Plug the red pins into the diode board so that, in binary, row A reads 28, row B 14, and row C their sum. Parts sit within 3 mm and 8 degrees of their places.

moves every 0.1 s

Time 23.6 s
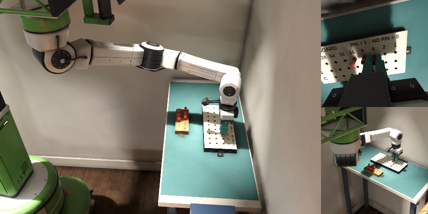C539 R567729489500600500494500400011e491654518

R500508500
R500505500
hold
hold
R500502500500500500510
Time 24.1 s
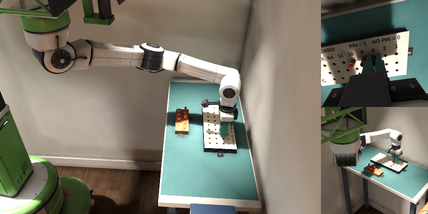C539 R567731489500600500494500400011e491655517

R500502500500500500507
hold
hold
hold
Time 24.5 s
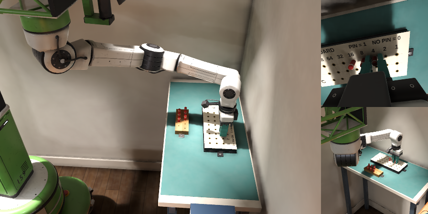C539 R567732489500600500494500400018e491655517

hold
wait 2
R500487500
R498476501
R488476506
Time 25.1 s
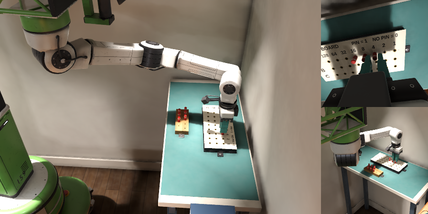C539 R566725490500600500494500400018e491653519

R477485510
R466492516e474499535
R459496519e468500538
R456498521e464502537
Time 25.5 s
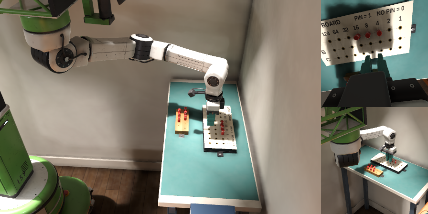C539 R551722497500600500494500400018e480652533

R455500521e462505533
R455501521e461505530
R456500520e460503528
R458501519e462502524
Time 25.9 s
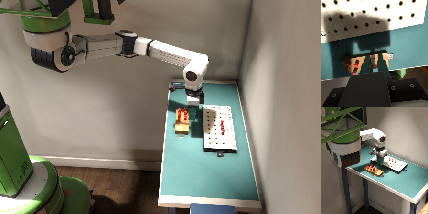C539 R532722505500600500494500400018e463654546

R462502518e464502520
R472505514
R482507509
R491505504
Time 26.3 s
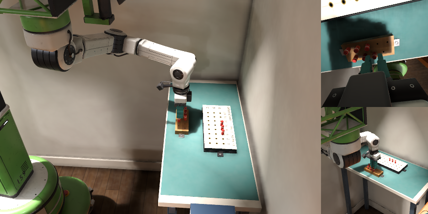C539 R521725510500600500494500400018e451656552

hold
R500500500500500500500
hold
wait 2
R500508500
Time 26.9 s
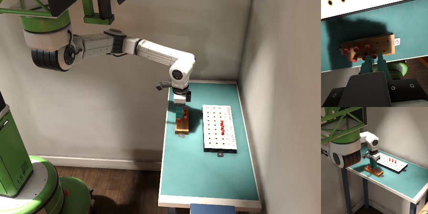C539 R521725510500600500494500400018e450656552

R500516500
R500517499
R500512500
R500506500
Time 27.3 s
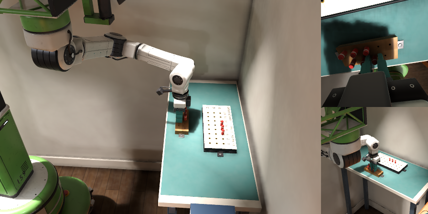C539 R521731510500600500494500400018e450659550

hold
hold
R500499500500500500482
hold
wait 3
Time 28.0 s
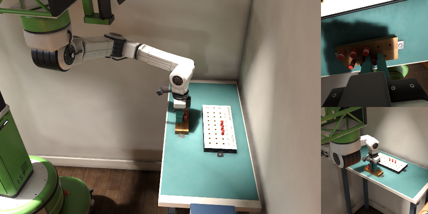C539 R521731510500600500494500400012e450659550

hold
hold
hold
R499488500
R500477499
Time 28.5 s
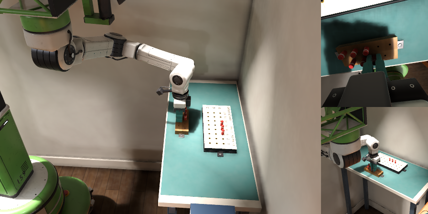C539 R521730510500600500494500400011e450659551

R505472498e506484504
R512475496e513485500
R524482492e523489493
R534490487e533493485
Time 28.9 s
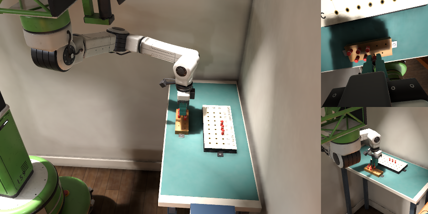C539 R526719508500600500494500400011e456653550

R540495485e537494480
R541498485
R541499486
R541501486
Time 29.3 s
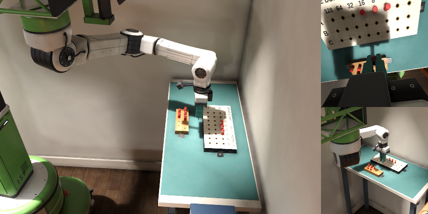C539 R542718503499600500494500400011e472651541

R540502486
R537506487
R526514491
R515520495e511505484
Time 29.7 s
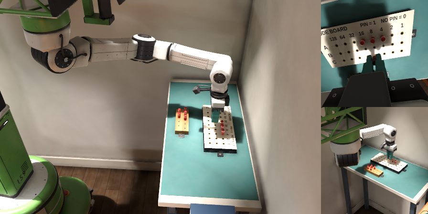C539 R559721497499600500494500400011e484652529

R506515498
hold
hold
hold
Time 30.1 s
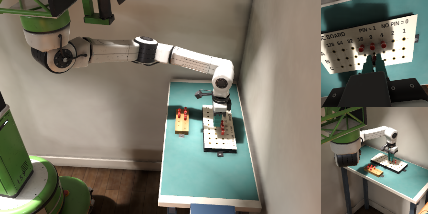C539 R561725496500600500494500400011e485653527

hold
R499503500
R500505500
R500506500
R500505500
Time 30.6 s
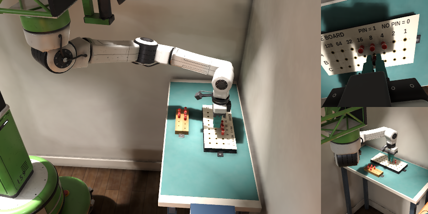C539 R561727496500600500494500400011e485654526

R500506500
R500507500
R500508500
R500508500
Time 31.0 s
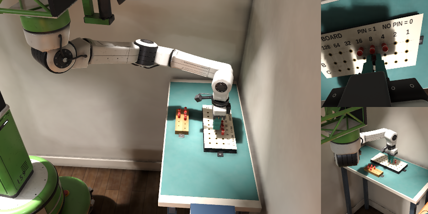C539 R561730497500600500494500400011e485655526

R500505500
R500502500
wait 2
R500502500500500500510
R500502500500500500507
hold
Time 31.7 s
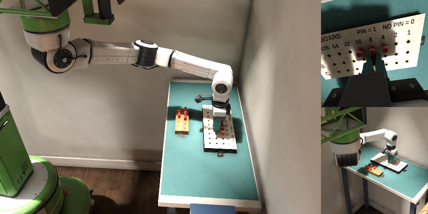C539 R561731497500600500494500400012e485656525

hold
hold
hold
hold
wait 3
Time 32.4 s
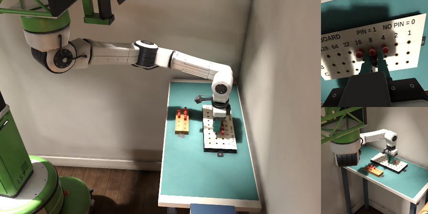C539 R561731497500600500494500400018e485656525

R499487500
R498476501
R490476506
R480485511e483493523
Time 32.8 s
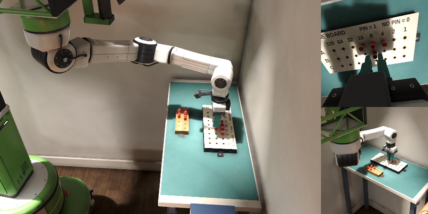C539 R559724497500600500494500400018e483653529

R470492516e474497529
R463496519e468500531
R461499520
R461500520
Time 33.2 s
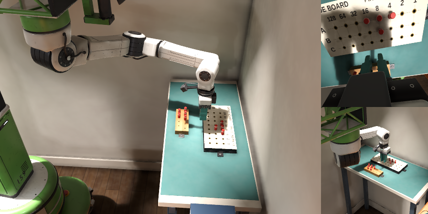C539 R546722504500600500494500400018e471653541

R463501519
R466502518
R474505513e476501514
R484507508
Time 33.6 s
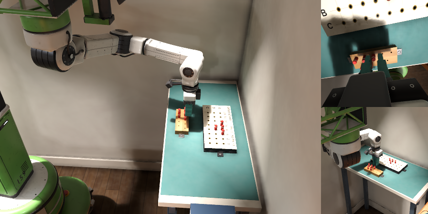C539 R530723512500600500494500400018e457655549

R493505504
hold
hold
R500500500
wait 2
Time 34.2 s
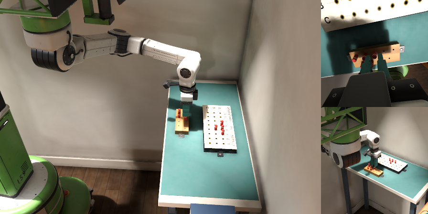C539 R528725513500600500494500400018e455655550

R500508500
R500516500
R499517500
R499512500
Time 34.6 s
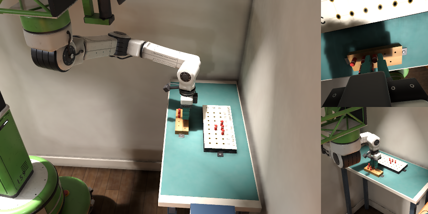C539 R528729513500600500494500400018e455658549

R500506500
hold
hold
R500499500500500500482
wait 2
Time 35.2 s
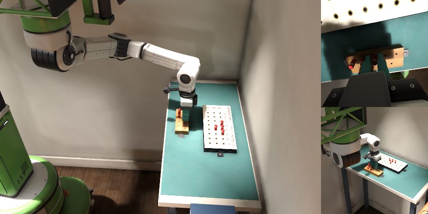C539 R528731513500600500494500400018e455659548

hold
hold
hold
hold
hold
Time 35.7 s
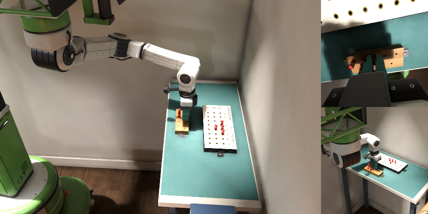C539 R528731513500600500494500400011e455659549

R500488500
R500477499
R505472496
R511475491e514485498
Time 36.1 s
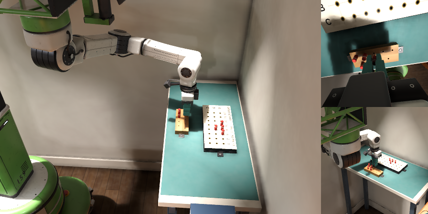C539 R529724513500600500494500400011e456655549

R524482481e527487489
R536489473e538491479
R542496468
R542498468
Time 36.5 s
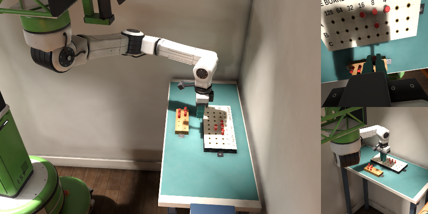C539 R545718501499600500494500400011e471651541

R542502468
R539506470
R527514479
R514520489
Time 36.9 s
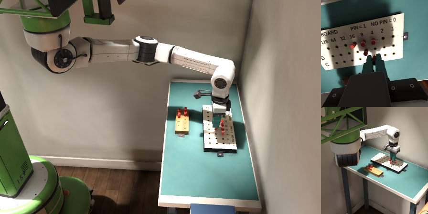C539 R558721491499600500494500400011e485652527

R506515496
R502506499500500499500
hold
hold
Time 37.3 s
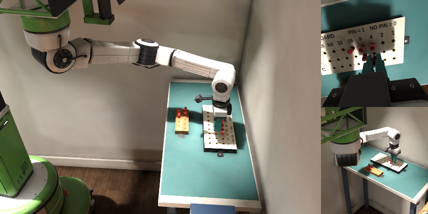C539 R560725490500600500494500400011e486654525

hold
R500502500e501497500
R500505500
R500505500
